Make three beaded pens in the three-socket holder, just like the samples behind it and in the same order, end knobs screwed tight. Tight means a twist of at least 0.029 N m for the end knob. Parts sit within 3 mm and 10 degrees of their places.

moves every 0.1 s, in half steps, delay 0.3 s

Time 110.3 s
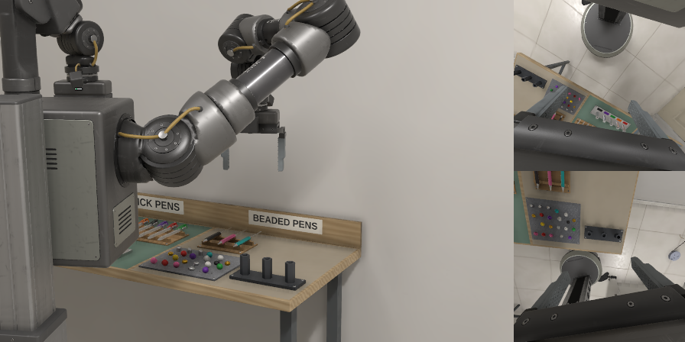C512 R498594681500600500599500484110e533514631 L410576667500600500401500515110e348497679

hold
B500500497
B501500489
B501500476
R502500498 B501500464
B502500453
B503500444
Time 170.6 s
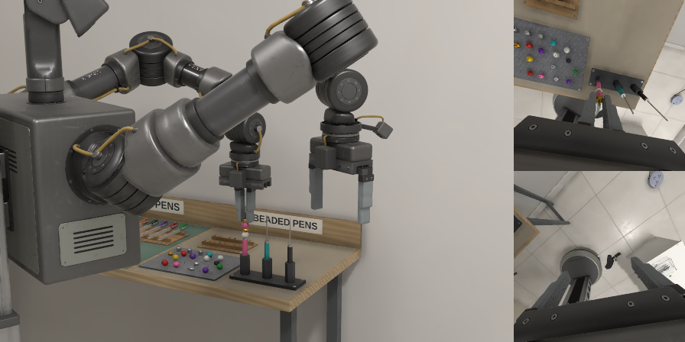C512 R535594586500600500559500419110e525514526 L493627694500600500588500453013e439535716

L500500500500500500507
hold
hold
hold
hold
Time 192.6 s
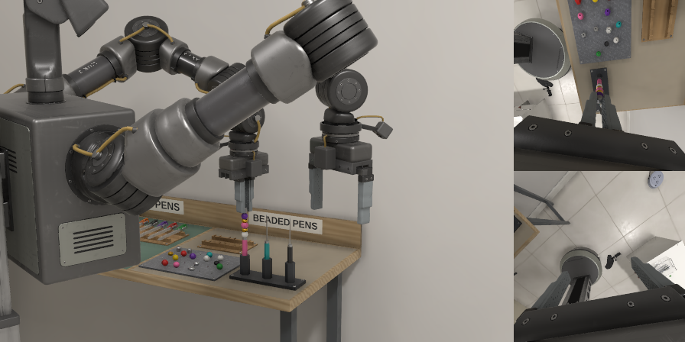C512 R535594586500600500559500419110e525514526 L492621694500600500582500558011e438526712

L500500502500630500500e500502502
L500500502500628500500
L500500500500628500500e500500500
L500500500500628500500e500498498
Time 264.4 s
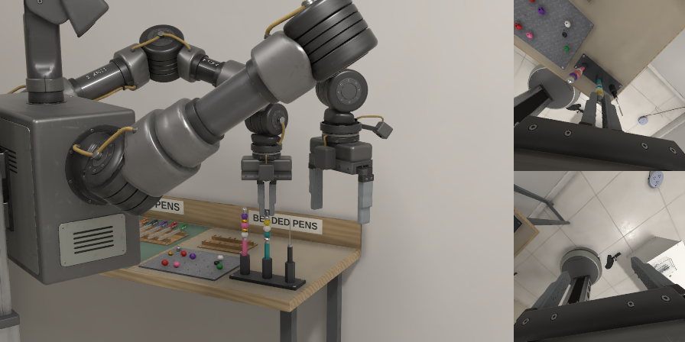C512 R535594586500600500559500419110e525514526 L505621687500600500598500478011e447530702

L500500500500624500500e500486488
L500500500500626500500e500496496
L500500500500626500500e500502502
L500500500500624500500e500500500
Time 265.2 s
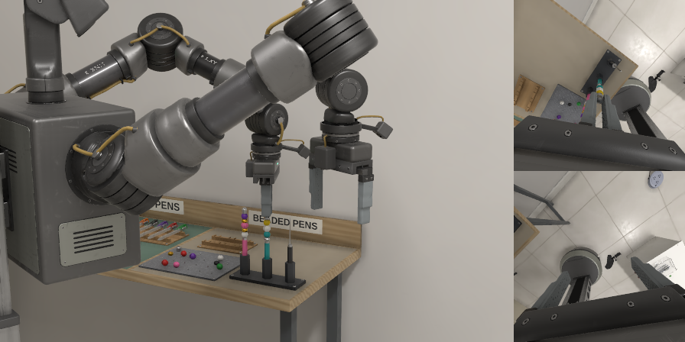C512 R535594586500600500559500419110e525514526 L505621687500600500477500403011e447525699

L500500500500624500500e500500500
L498502500500624500500
L498502500500622500500
L498500500500604500500
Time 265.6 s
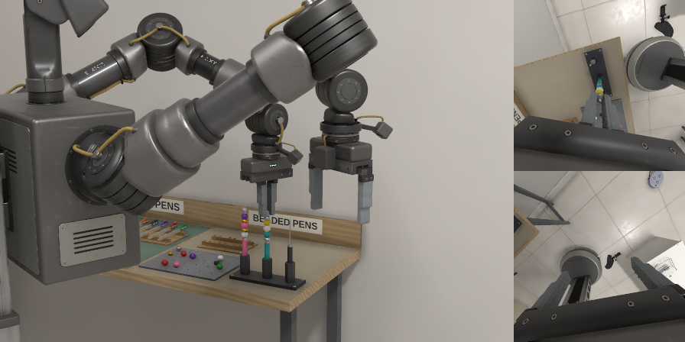C512 R535594586500600500559500419110e525514526 L505621687500600500412500453011e447525699

L498500500500580500500
L500500500500546500500
hold
hold
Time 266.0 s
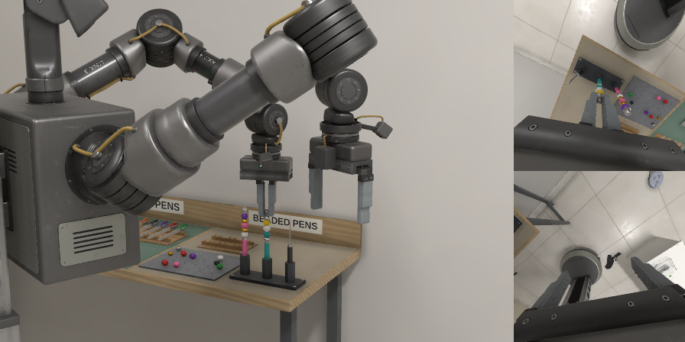C512 R535594586500600500559500419110e525514526 L505621687500600500405500531011e447523696

L500500500500500500500
hold
hold
L498500500500500500508
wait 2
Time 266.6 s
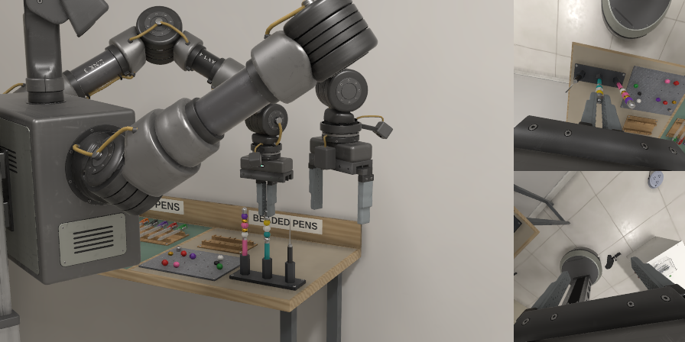C512 R535594586500600500559500419110e525514526 L505621687500600500414500550011e447521695

L500500502
L500500502500486500500
L500500500500460500500
L500500500500426500500
L500500500500396500500
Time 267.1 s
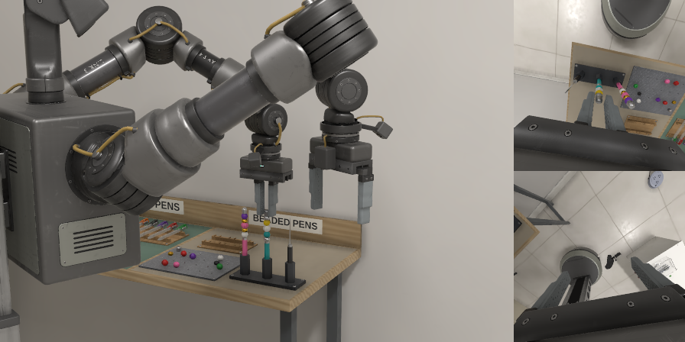C512 R535594586500600500559500419110e525514526 L505621687500600500414500550019e447521695

L500500502500378500500
L500500502500374500500
L500500500500372500500
L500500500500372500500
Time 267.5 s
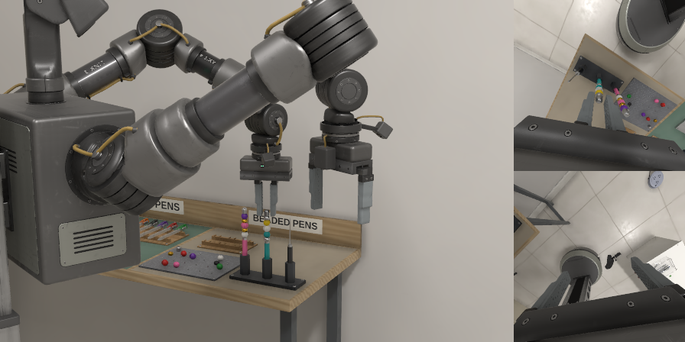C512 R535594586500600500559500419110e525514526 L505621687500600500400500508019e447524698

L500500500500372500500
L500502500500372500500
L500500500500372500500
L500500500500370500500e502514506
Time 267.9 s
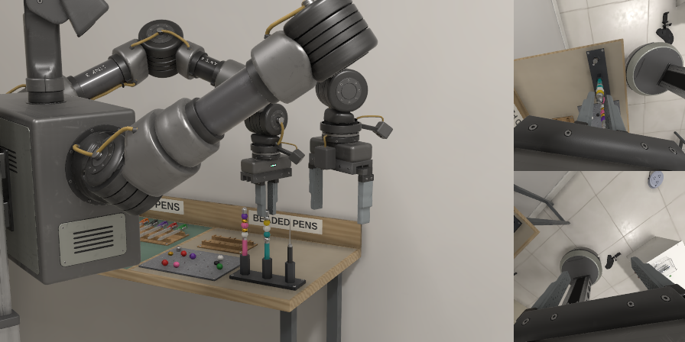C512 R535594586500600500559500419110e525514526 L505621687500600500430500429019e447530702

L500500500500372500500e500500500
L498500500500372500500e500496498
L498500498500372500500e500498498
L500500500500370500500e500500498
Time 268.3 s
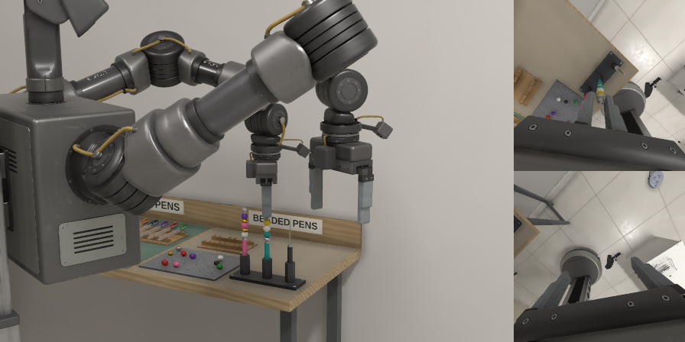C512 R535594586500600500559500419110e525514526 L505622687500600500510500401019e448535705

L500500500500370500500e502500498
L500498500500372500500e500500500
L500500500498372500500e500502502
L500500500498372500500e500500500
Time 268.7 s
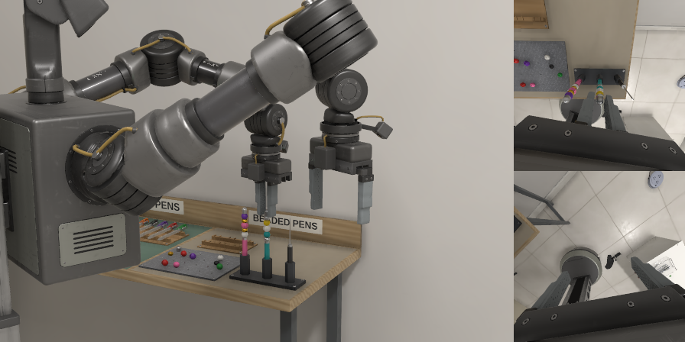C512 R535594586500600500559500419110e525514526 L505622687500600501589500454019e448534705

L500500500500372500500e500498498
L500500500500372500500e502502500
L498500500500370500500e500500500
L498500500498370500500e500498500
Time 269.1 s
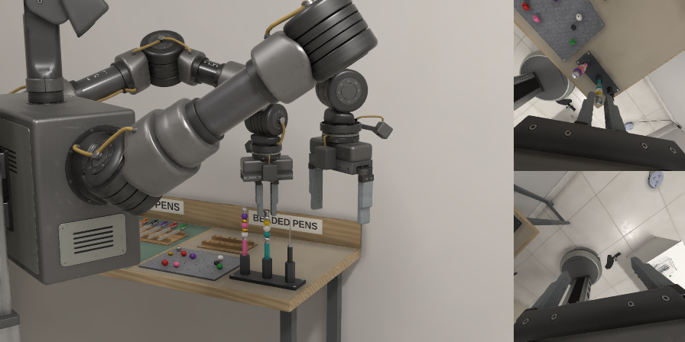C512 R535594586500600500559500419110e525514526 L505622687500600500596500528019e448535705

L498500500500372500500e502500498
L500498500500372500500e502506502
L500500500500384500500e500504502
L500500500498402500500
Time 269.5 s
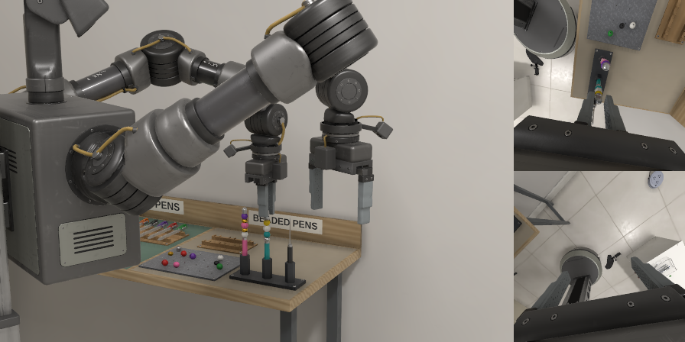C512 R535594586500600500559500419110e525514526 L505622687500600500540500592019e448534705

L500500500498436500489
L500500500500468500500
hold
hold
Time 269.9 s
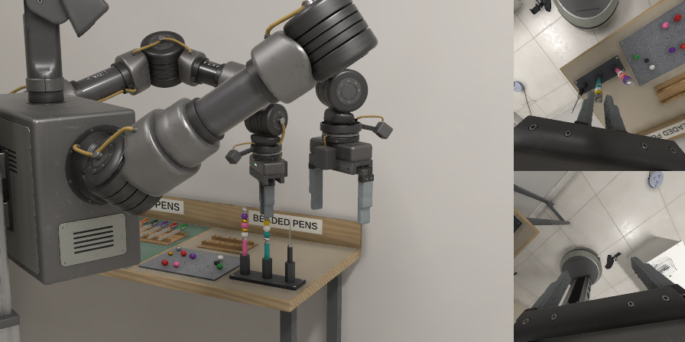C512 R535594586500600500559500419110e525514526 L505622687500600500463500593019e448535705

hold
hold
L498500500500500500497
L498500500500500500497
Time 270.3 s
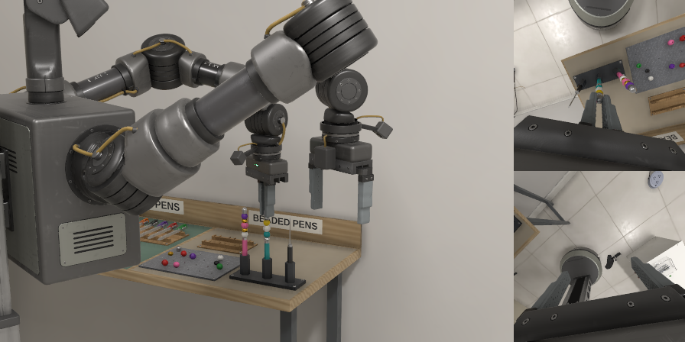C512 R535594586500600500559500419110e525514526 L505622687500600500450500587011e448536706

L500500500500500500497
L500500500500500500504
L500500500500504500500
L500500500500528500500
L500500502500556500500e498482492
L500500500500590500500
L498500500500612500500
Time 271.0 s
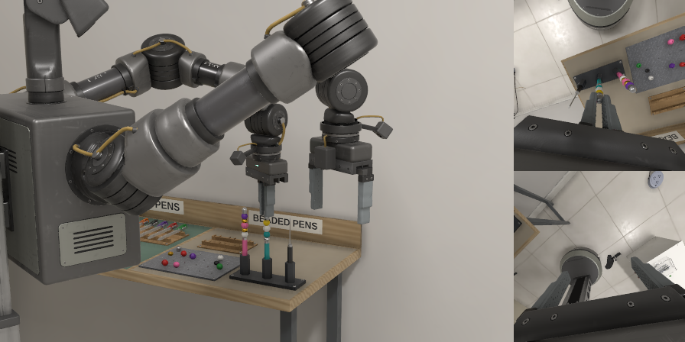C512 R535594586500600500559500419110e525514526 L505622687500600500452500588011e448536706

L498500500500624500500
L498500502500628500500e498468480
L500500502500628500500
L500498500502630500500
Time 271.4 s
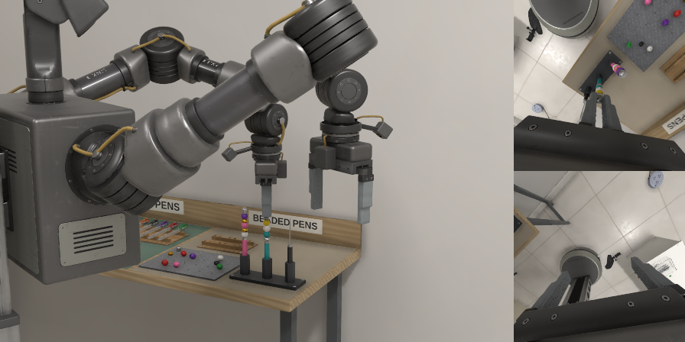C512 R535594586500600500559500419110e525514526 L505622687500600500514500599011e448533704

L500498500502628500500
L500500500500628500500e500488490
L500500500500628500500e498496498
L500500500500628500500e498502502
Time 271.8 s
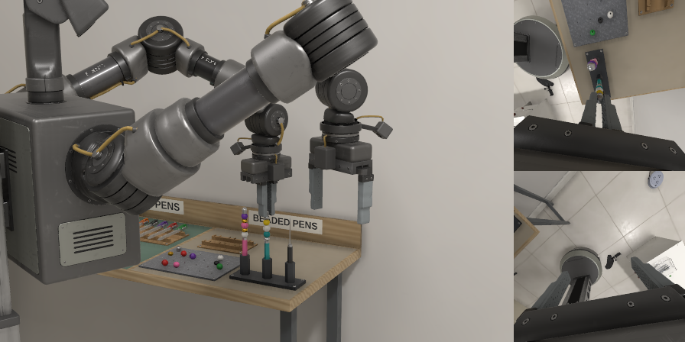C512 R535594586500600500559500419110e525514526 L505622687500600500585500552011e447527700

L500498500500628500500e500504504
L500498500500630500500e500502504
L498500500500628500500e500498500
L498500500500630500500e498500500
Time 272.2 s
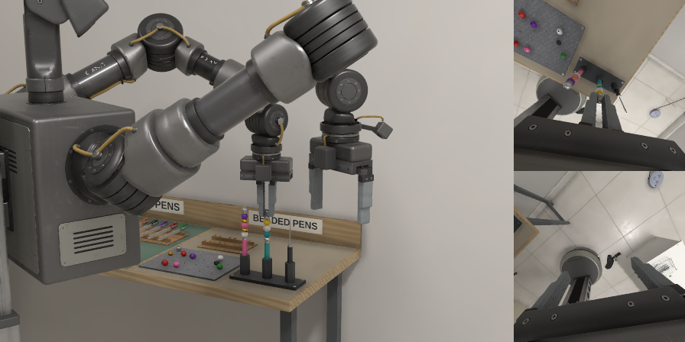C512 R535594586500600500559500419110e525514526 L505622687500600500595500468011e447526699

L498500500500628500500e498500500
L500500500500628500500e500498498
L500500502500630500500e500498500
L500500500500630500500e500500500
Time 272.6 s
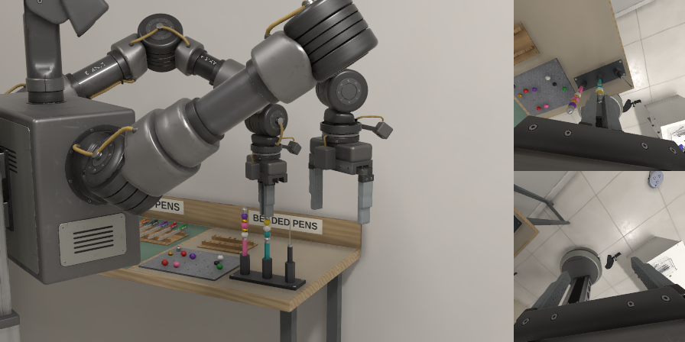C512 R535594586500600500559500419110e525514526 L505622687500600500526500403011e447526699

L500500500500628500500e498498500
L500500500500628500500e500498498
L500498500500628500500e500500500
L498498500500630500500e500500500
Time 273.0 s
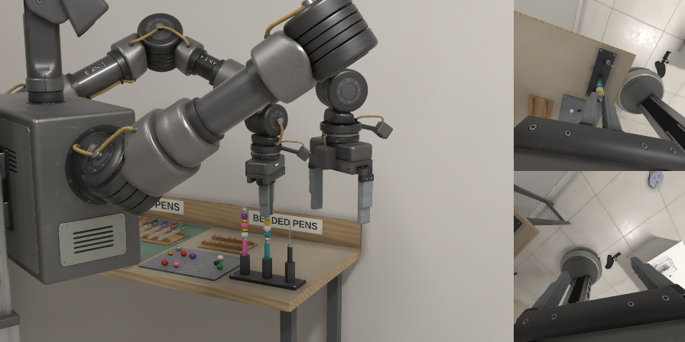C512 R535594586500600500559500419110e525514526 L505622687500600500451500413011e447526699

L498500500500630500500e500498498
L500500500500626500500
L500500500500606500500
L500500500500584500500
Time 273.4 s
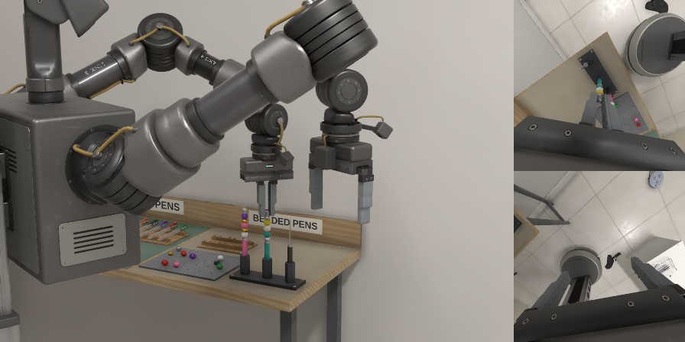C512 R535594586500600500559500419110e525514526 L505621687500600500402500482011e447525699

L498498500500546500500
L498498502500520500500
hold
hold
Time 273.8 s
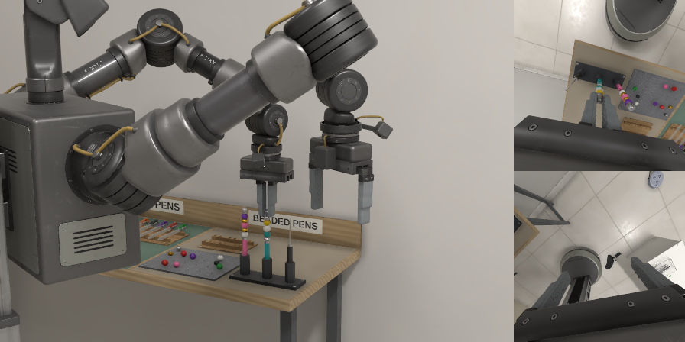C512 R535594586500600500559500419110e525514526 L505622687500600500412500548011e447523696

hold
L500500500500498500510
L500500500500498500508
hold
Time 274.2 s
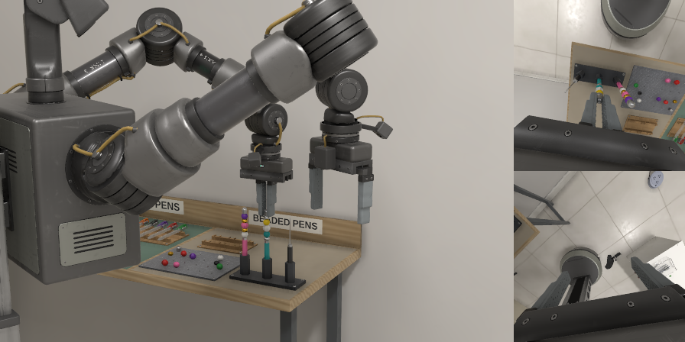C512 R535594586500600500559500419110e525514526 L505621687500600500414500551011e447522696

hold
hold
L500500498500478500500
L500500498500450500500
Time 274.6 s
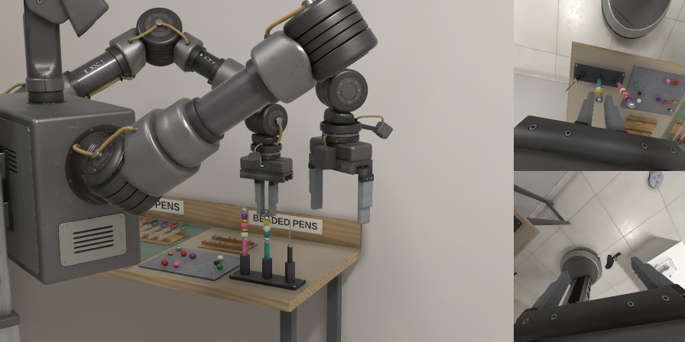C512 R535594586500600500559500419110e525514526 L505621687500600500414500550019e447522696

L500500500500416500500
L500500502500392500500
L500500502500376500500
L498500500500372500500
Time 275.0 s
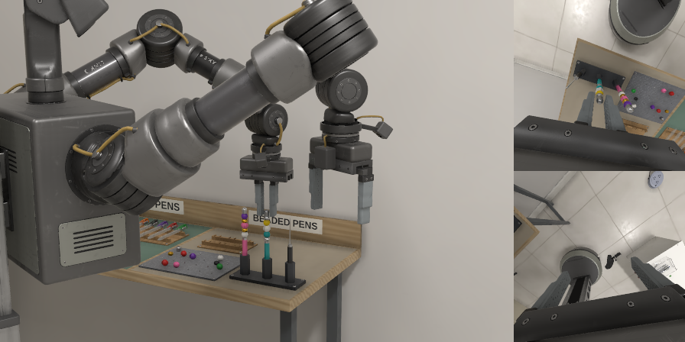C512 R535594586500600500559500419110e525514526 L505622687500600500405500531019e447523697

L498498500500372500500
L500500500500370500500
L500500500500370500500
L500500500500374502500
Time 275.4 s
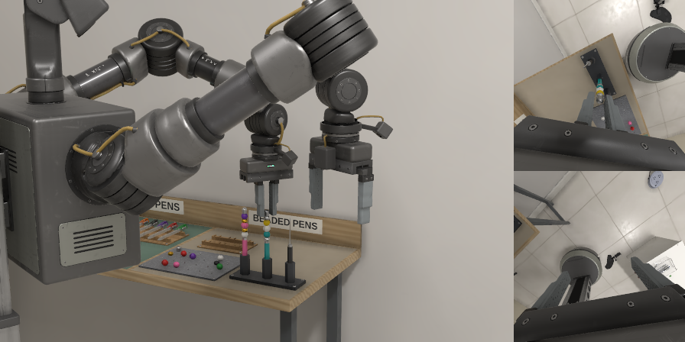C512 R535594586500600500559500419110e525514526 L505622687501600500413500450019e447528701

L500500500500374500500e504514504
L500500500500370500500e502506502
L498500498500370500500e500500500
L498500498498370500500e500496498
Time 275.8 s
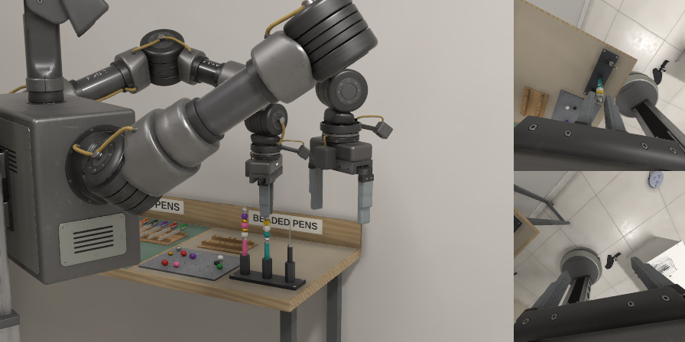C512 R535594586500600500559500419110e525514526 L505621687500600500483500401019e448534705

L500500500500372500500
L500498500500372500500e500498498
L500500500500372500500e500496498
L500500500500372500500e500496498
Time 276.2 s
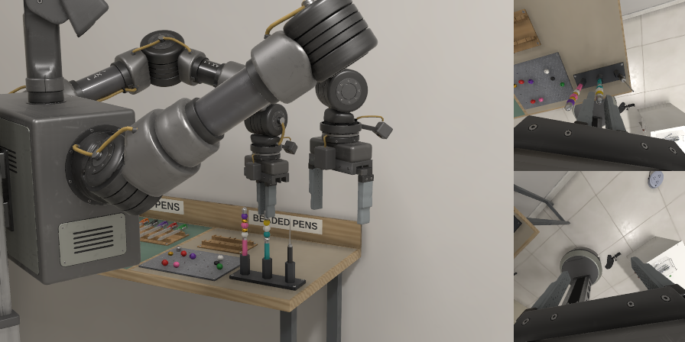C512 R535594586500600500559500419110e525514526 L505622687500600500565500424019e448535705

L500500500500370500500e500500500
L498500500498372500500e500504502
L500500500498370500500e500500500
L500500500500370500500e500498498
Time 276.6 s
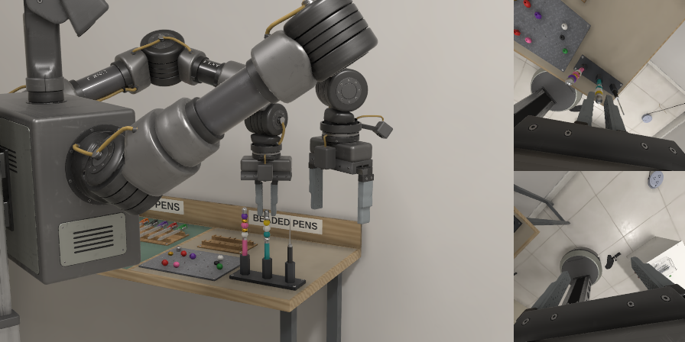C512 R535594586500600500559500419110e525514526 L505621687500600500600500501019e448534705

L500500500500372502500e502502498
L498500500500372500500e500500500
L498500500500372500500e500502502
L500498500500372500500e500502502
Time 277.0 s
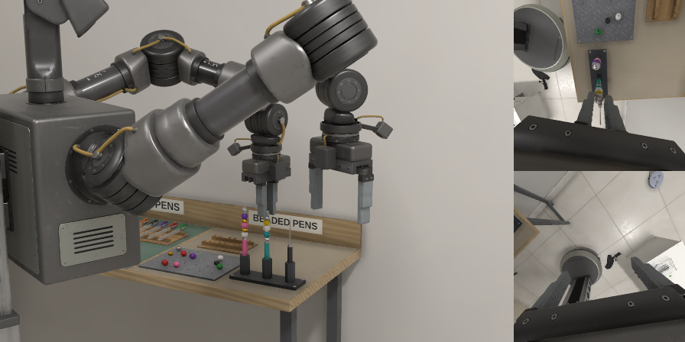C512 R535594586500600500559500419110e525514526 L505621687500600500563500578019e448534705

L500500500498388500500
L500500500498412500489e500510506
L500500500500446500500
hold
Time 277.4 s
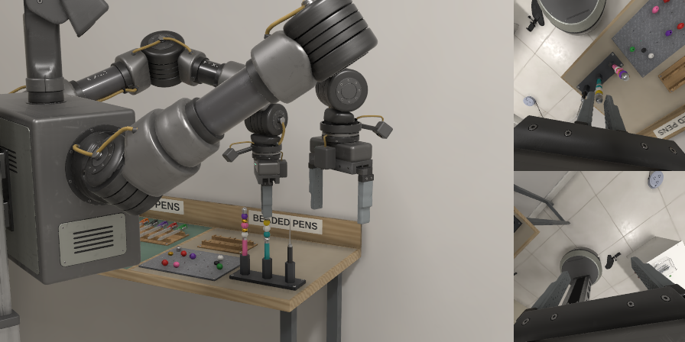C512 R535594586500600500559500419110e525514526 L505621687500600500481500598019e448535705

hold
hold
L500500502500500500496
hold
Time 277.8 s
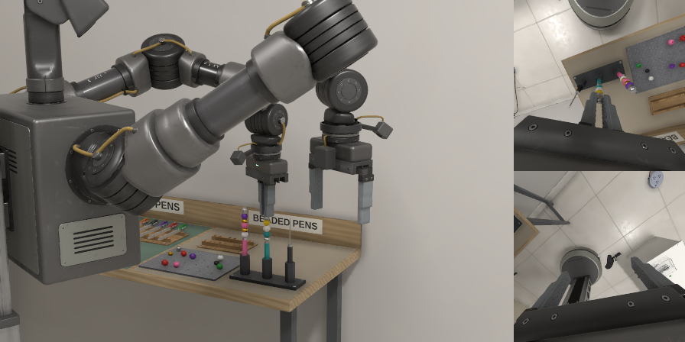C512 R535594586500600500559500419110e525514526 L505621687500600500451500587012e448536706

hold
hold
L498500500500528500500
L498500500500558500500
L500500500500592500500
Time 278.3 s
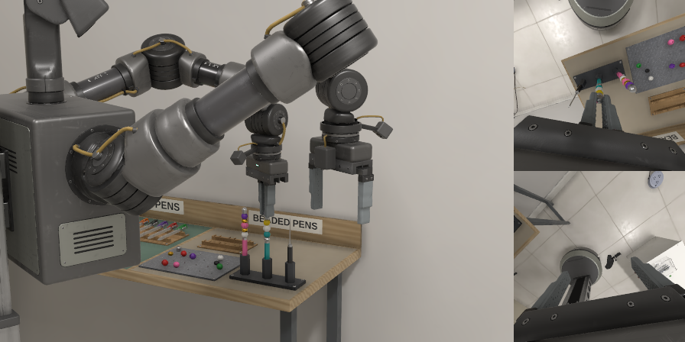C512 R535594586500600500559500419110e525514526 L505622687500600500451500587011e448536706

L500500500500614500500e498472484
L500500500500624500500
L498500500500626500500
L498500500500630500500
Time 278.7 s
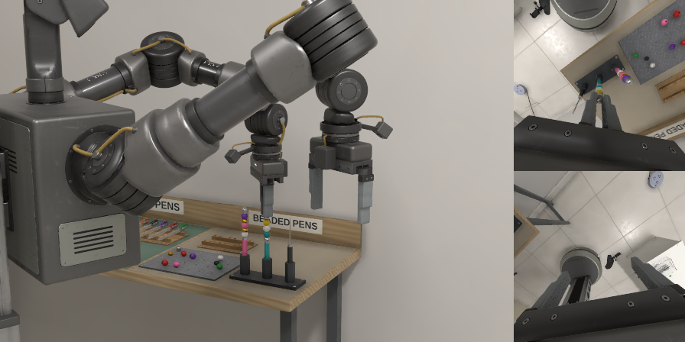C512 R535594586500600500559500419110e525514526 L505622687500600500483500599011e448535705

L498500500502630500500e498468478
L500500500500630500500
L500498500500628500500e498482486
L500498500500628500500e498498498
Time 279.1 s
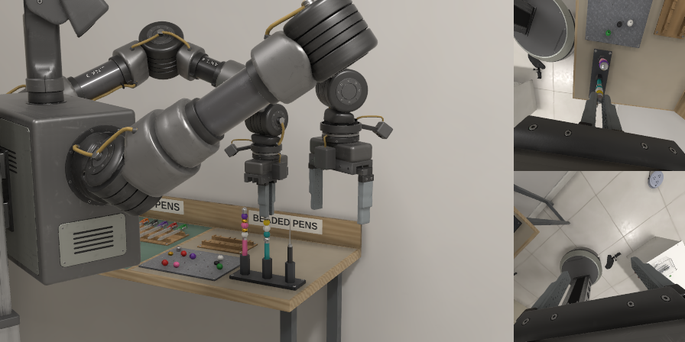C512 R535594586500600500559500419110e525514526 L505622687500600500572500569011e447528701

L500500500500628498500e500502502
L500500500500628500500e500500500
L498500500500628500500e500498500
L500500500500628500500e500500500
